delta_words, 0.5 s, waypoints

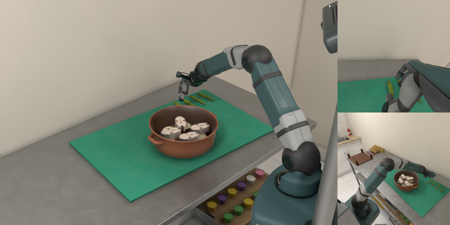R 45 1004 1790, -40 92 0, 0 0 100, 29, tips 16 16 107, 16 77 107, 6 44 74. Base. Camera 1080, 0 52 86, 100 0 0

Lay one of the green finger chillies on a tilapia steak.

R right 4 down 58 away 21 cw 1 open 1t500500500i500500499m500500501 B500500500
